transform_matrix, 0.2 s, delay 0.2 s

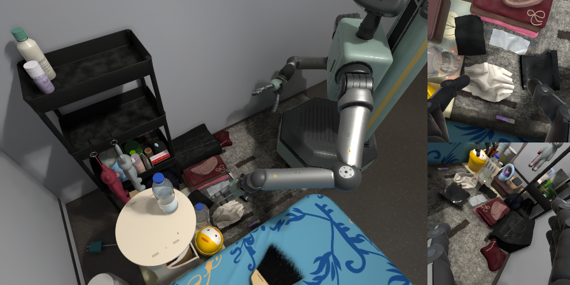R 391 18 368, 41 85 -34, 77 -12 63, 126, tips 0 -75 145, 23 74 147, 0 74 147, -23 74 147. L 476 523 246, 37 -26 -89, -59 -81 -1, 75, tips 0 47 145, 23 -102 129, 0 -45 147, -23 -103 129. Camera 398 1082 1352, 16 -58 -80, -97 -24 -2
right matrix: -0.494 0.767 0.410 0.391 0.518 -0.119 0.847 0.018 0.699 0.631 -0.338 0.368; gripper: 0.126; thumb: 0.000 -0.075 0.145; index: 0.023 0.074 0.147; middle: 0.000 0.074 0.147; ring: -0.023 0.074 0.147
left matrix: 0.720 -0.587 0.371 0.476 -0.526 -0.809 -0.262 0.523 0.454 -0.007 -0.891 0.246; gripper: 0.075; thumb: 0.000 0.047 0.145; index: 0.023 -0.102 0.129; middle: 0.000 -0.045 0.147; ring: -0.023 -0.103 0.129

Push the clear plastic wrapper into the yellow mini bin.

right matrix: -0.493 0.767 0.410 0.391 0.518 -0.120 0.847 0.018 0.699 0.630 -0.338 0.368
left matrix: 0.639 -0.718 0.275 0.511 -0.669 -0.696 -0.262 0.469 0.380 -0.017 -0.925 0.175; gripper: 0.076; thumb: 0.000 0.048 0.145; middle: 0.000 -0.046 0.147; ring: -0.023 -0.102 0.129
